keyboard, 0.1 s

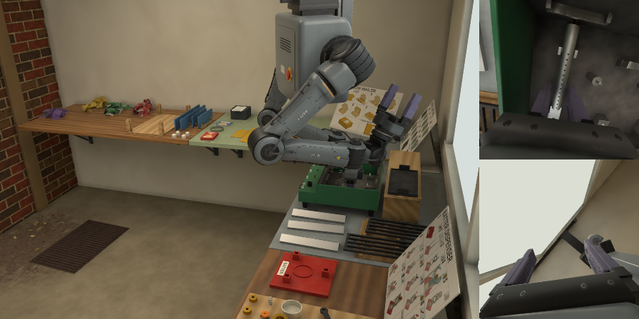R 491 349 1336, 44 -89 9, -34 -7 94, 94. L 427 864 1681, -3 100 2, 34 -1 94, 32. Base. Camera 932, -2 38 93, 100 5 0

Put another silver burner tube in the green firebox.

L> d1 r14
